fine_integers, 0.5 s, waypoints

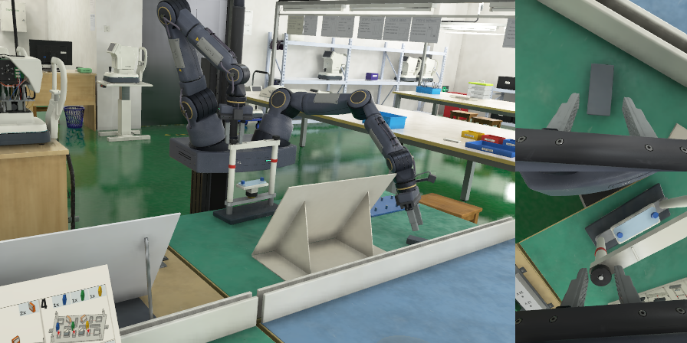R 279 -169 1044, 0 0 -100, 30 95 0, 36. L 720 308 821, 36 19 -91, 47 -88 0, 59. Base. Camera 1701 -1028 1389, -80 54 -26, 54 84 7
27891,-16921,104400,4817,31003,-5,3577,72011,30799,82142,-28943,-7184,-6109,5919,0,0,0

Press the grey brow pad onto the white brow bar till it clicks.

27931,-16993,104378,-11836,29097,-3,3576,72002,30809,82141,-28939,-7181,-6108,5919,3,3,0
